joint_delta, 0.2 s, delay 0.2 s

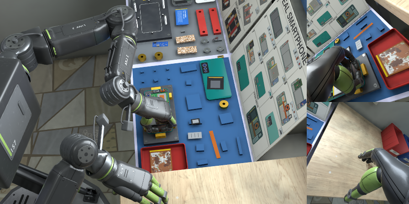R joints 99 43 -68 110 -108 98 -119, 491 -155 175, 0 0 -100, 100 0 0, 96, tips 15 -12 123, 21 106 124, 4 106 125, -13 107 122, -28 104 102. L joints 87 36 -83 119 53 -102 96, 472 133 22, 0 0 -100, -94 -34 0, 0, tips 18 -36 106, 19 -56 108, 7 -44 64, -10 -41 57, -21 -41 52. Torso joints 262. Base. Camera 740 -680 1264, -20 58 -79, 97 20 -9

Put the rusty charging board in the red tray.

R500501500501500500500500 L504499504501506496499500t500492496i501509495m500499499r499499499l500499499 B500500500
